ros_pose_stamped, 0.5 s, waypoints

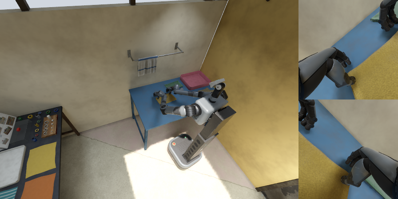R 707 -52 34, 3 0 -100, 99 10 3, 40, tips 17 18 124, 26 75 125, 6 75 124, -15 75 121. L 705 157 35, 3 -1 -100, -99 11 -3, 41, tips 17 -18 123, 26 -75 124, 6 -76 124, -15 -75 121. Base. Camera -345 946 1469, 56 -35 -75, -48 -87 5
right_pose: {position: {x: 0.7071, y: -0.0516, z: 0.0339}, orientation: {x: 0.671, y: 0.742, z: 0.009, w: 0.011}}
right_gripper: {position: 0.0404}
right_thumb: {thumb_x: 0.0171, thumb_y: 0.0180, thumb_z: 0.1236}
right_index: {index_x: 0.0261, index_y: 0.0750, index_z: 0.1246}
right_middle: {middle_x: 0.0056, middle_y: 0.0749, middle_z: 0.1244}
right_ring: {ring_x: -0.0151, ring_y: 0.0752, ring_z: 0.1214}
left_pose: {position: {x: 0.7051, y: 0.1568, z: 0.0352}, orientation: {x: -0.668, y: 0.744, z: -0.014, w: 0.009}}
left_gripper: {position: 0.0407}
left_thumb: {thumb_x: 0.0170, thumb_y: -0.0181, thumb_z: 0.1234}
left_index: {index_x: 0.0261, index_y: -0.0749, index_z: 0.1244}
left_middle: {middle_x: 0.0056, middle_y: -0.0756, middle_z: 0.1244}
left_ring: {ring_x: -0.0151, ring_y: -0.0752, ring_z: 0.1209}
base: {forward: 0.0000, left: 0.0000, turn_left: 0.000}

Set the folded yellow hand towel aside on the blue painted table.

right_pose: {position: {x: 0.7005, y: -0.0514, z: 0.0636}, orientation: {x: 0.671, y: 0.742, z: 0.009, w: 0.011}}
right_gripper: {position: 0.0403}
right_thumb: {thumb_x: 0.0170, thumb_y: 0.0177, thumb_z: 0.1235}
right_index: {index_x: 0.0257, index_y: 0.0756, index_z: 0.1243}
right_middle: {middle_x: 0.0056, middle_y: 0.0754, middle_z: 0.1243}
right_ring: {ring_x: -0.0153, ring_y: 0.0752, ring_z: 0.1214}
left_pose: {position: {x: 0.6996, y: 0.1569, z: 0.0660}, orientation: {x: -0.668, y: 0.744, z: -0.017, w: 0.010}}
left_gripper: {position: 0.0405}
left_thumb: {thumb_x: 0.0167, thumb_y: -0.0176, thumb_z: 0.1235}
left_index: {index_x: 0.0259, index_y: -0.0751, index_z: 0.1245}
left_middle: {middle_x: 0.0056, middle_y: -0.0755, middle_z: 0.1244}
left_ring: {ring_x: -0.0153, ring_y: -0.0749, ring_z: 0.1209}
base: {forward: -0.0001, left: 0.0000, turn_left: 0.000}
